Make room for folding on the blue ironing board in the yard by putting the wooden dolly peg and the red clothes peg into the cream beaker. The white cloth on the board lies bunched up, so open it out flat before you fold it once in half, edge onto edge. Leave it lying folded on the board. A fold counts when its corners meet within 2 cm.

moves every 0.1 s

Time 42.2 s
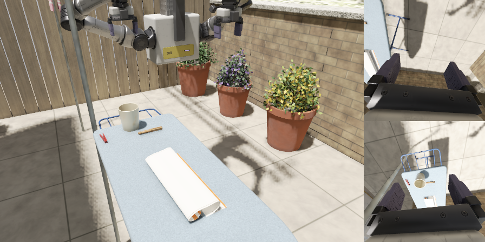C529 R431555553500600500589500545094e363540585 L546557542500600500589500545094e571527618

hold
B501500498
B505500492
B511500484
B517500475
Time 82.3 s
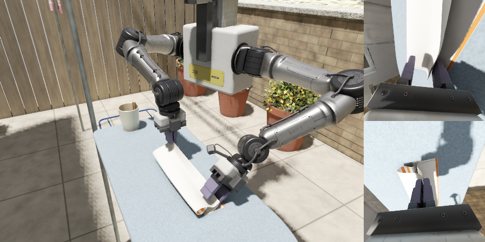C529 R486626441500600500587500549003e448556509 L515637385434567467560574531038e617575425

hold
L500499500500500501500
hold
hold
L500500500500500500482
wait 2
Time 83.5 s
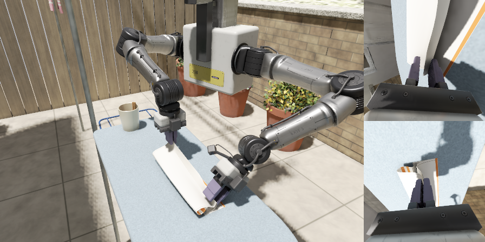C529 R486626441500600500587500549003e448556509 L515637385434568467560574531020e617576425

L502504500507500485500
L502505501509500482500
L502505501509500482486
L502504501506500489500
L501502501502500496500
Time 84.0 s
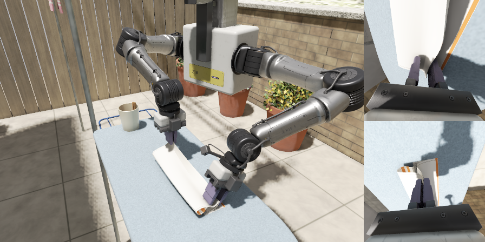C529 R486626441500600500587500549003e448556509 L516640385455586478577551540020e610572422

L501501500
hold
hold
hold
hold
hold
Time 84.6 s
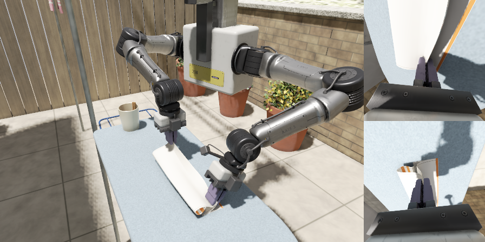C529 R486626441500600500587500549003e448556509 L516640385455587478577550540003e609572422

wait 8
L500498500500500499500
L501495500501500497500
R501499500500501500500 L501490501502500496500
R502498501 L502486501503500494500
R502498501 L502484501504500493500
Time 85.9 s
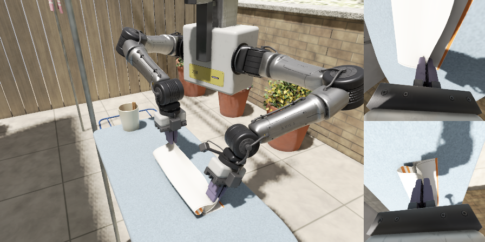C529 R487625441500600500588500548003e448556509 L517636386461590480580544541003e609570422

R501498501500501500500 L502483501504500492500
R502496501 L501482501504500491500
R503495501 L501481500505500490500e488487497
R503495501 L501480500505500490500e486485497
R502495501 L500482500505500490500
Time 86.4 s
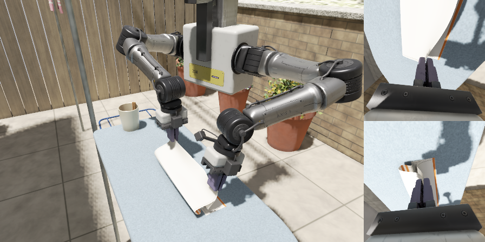C529 R488623442500600500588500547003e448554509 L518626386476596488586527544003e603564420

R502496501 L500487500503500492500
R501497501 L500491500502500495500
hold
L501499500
R500500500 L500500500500500499500
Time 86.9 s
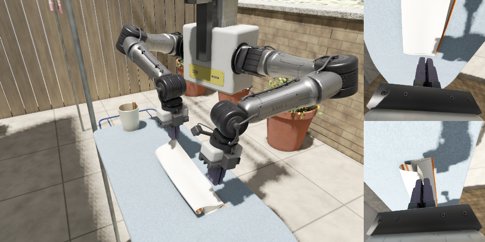C529 R488622442500600500588500547003e448554509 L518622386484598492587518545003e600561420

hold
hold
hold
hold
L501501500
R501500500
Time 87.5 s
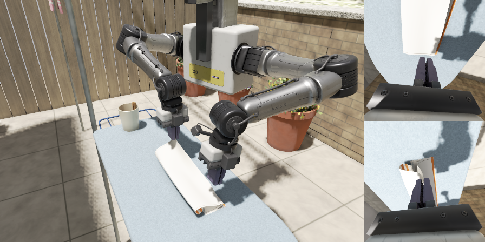C529 R488622442500600500588500547003e448554509 L518622386485599492588517545003e600561419

hold
hold
hold
L503505504497500507535
L505510510493500514500
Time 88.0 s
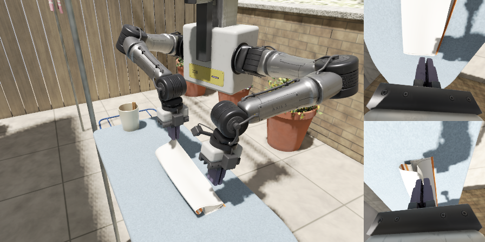C529 R488622442500600500588500547003e448554509 L518623386481598490587521545003e602562420

L509517516490500522500
L510520520487500528500
L508521520487500528500
L503520517489500525500
L497518509492500518500
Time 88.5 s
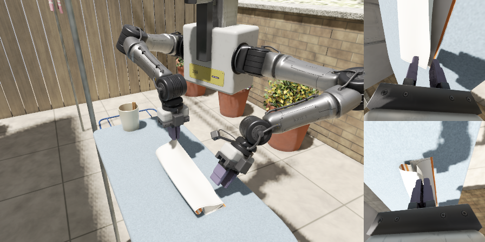C529 R489622442500600500588500547003e448554509 L522633396442576470567565535030e625575430

L492515503495500512500
R499500499 L488509497497500506500
L487504493499500502500
L487501491
L489500490500500500482
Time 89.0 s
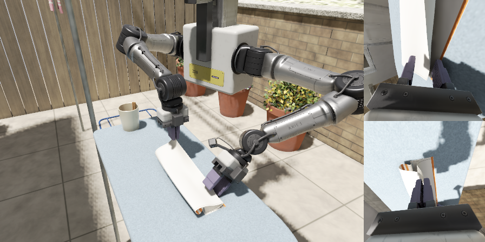C529 R489622442500600500588500547003e448554509 L516638394434567467559574532038e621577427

R500503500 L494500488
R500507500 L499500487
R499512500 L502500486
R499515499 L503501486501500497500
R498516499 L503503489505500490500e490496495
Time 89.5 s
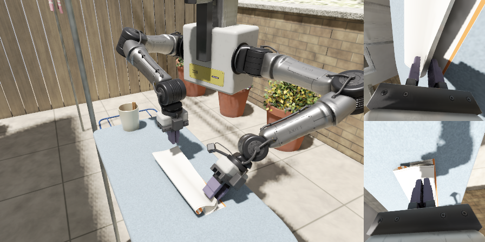C529 R488627442500600500588500547003e448557509 L516638387435568467560573532020e618576426

R498516499 L502504493509500482500e483493492
R498515499 L501505497512500475500
R499516499 L500504499514500470500
R499516500500501500500 L500505499514500469500
R498515500e502505498 L500505500514500470500
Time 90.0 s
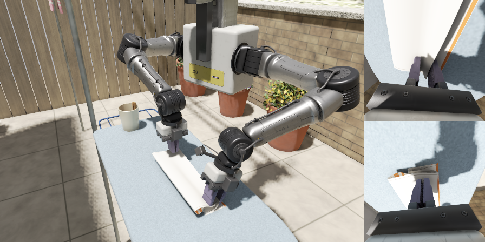C529 R488635441500600500588500547003e448562508 L516640385473595486584531544020e601570419

R498513500e502504498 L500504500512500475500
R499509499 L499502500508500482500
R500505500 L500502500504500490500
hold
hold
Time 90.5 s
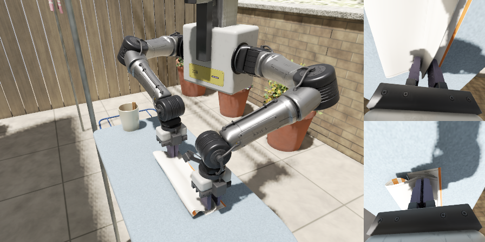C529 R487640441500600500589500546003e448564507 L516642385500600500589500546020e587567416

hold
hold
hold
hold
hold
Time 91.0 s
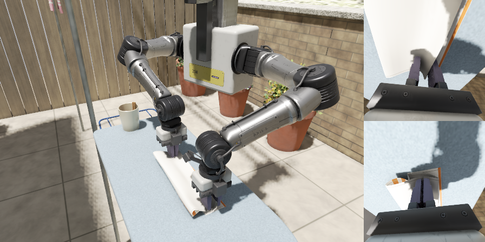C529 R487640441500600500589500546003e448564507 L516642385500600500589500546020e587567416

R501494500498500504500
R502489502497500507500
R506485504494500512500
R510485506492500518531e514480498
R515487508490500523500e517489495
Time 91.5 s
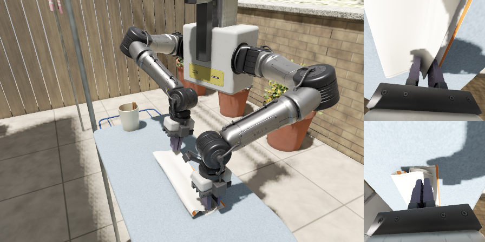C529 R490633443478597489586524545004e453555507 L516642385500600500589500546020e587567416

R517492509489500524500e518498493
R515494508490500521500e517504492
R511496505492500515500e513505494
R505498503496500508500e508503496
hold
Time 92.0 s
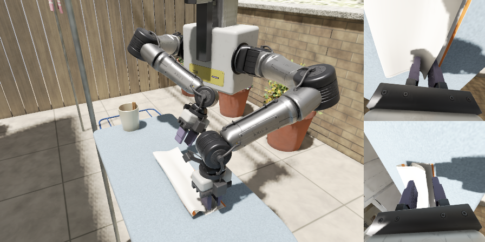C529 R496631446452585476575553539034e460556504 L516642385500600500589500546020e587568416

R500500500
hold
hold
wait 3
R498503499e497506500
R496507498e495512499
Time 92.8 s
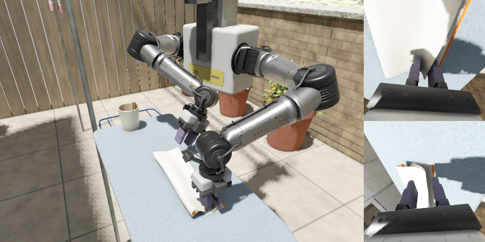C529 R495632446453585476575553540034e460557503 L516642385500600500589500546020e587568416

R494512498e492519499
R493514497e490523500
R493514496501500498500e488523502 L500500500
R493511497502500496486e488518503
R492507497503500493500e487513504
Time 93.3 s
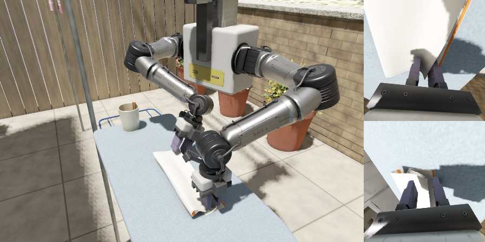C529 R492638444456587478577549541034e454568504 L516641385500600500589500546020e587567416

R493504496504500490500
R493504496506500487500
R495504497507500485500
R495505498509500481500
R496505499510500478500
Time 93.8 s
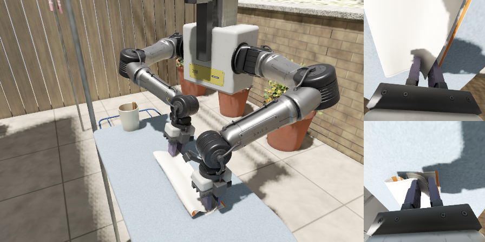C529 R489640443483598492587519545020e446575507 L516642385500600500589500546020e587567416

R497505499509500481500
R498504499506500487500
R500502499503500493500
hold
hold
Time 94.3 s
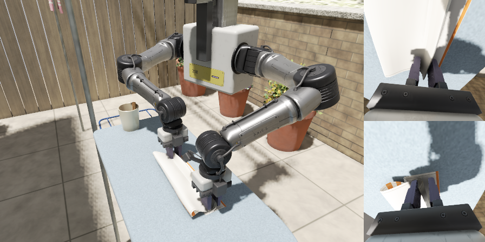C529 R488642442500600500589500546020e443582509 L516642385500600500589500546020e587567416

hold
R500500500500500500486 L500500500500500500486
hold
hold
hold
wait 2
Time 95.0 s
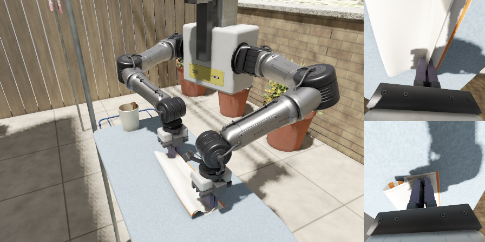C529 R488642442500600500589500546002e443582509 L516642385500600500589500546002e587567416

hold
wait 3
R500497500 L500498500
R500494500 L500495500
R500490500 L500490500
R500486500 L501486500500501500500
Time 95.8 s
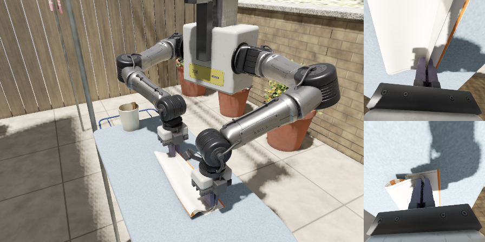C529 R488639442500600500589500546002e442580509 L516639385500600500589500546002e587567416

R501483500500501500500 L501482501
R501480500e500485500 L501480501e504496501
R502477501 L502477501e504489502
R502475501 L503475501e506486503
R503475501 L503474501
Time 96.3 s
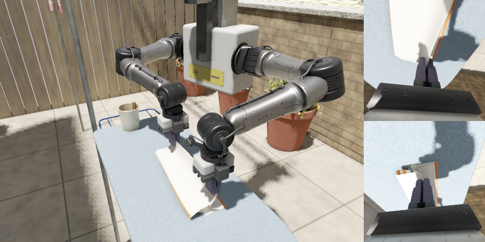C529 R489628443500600500589500545002e442573509 L517628386500600499589501546002e590562417

R503477501 L503477501
R502482501 L502482501
R501488501 L501488501
hold
hold
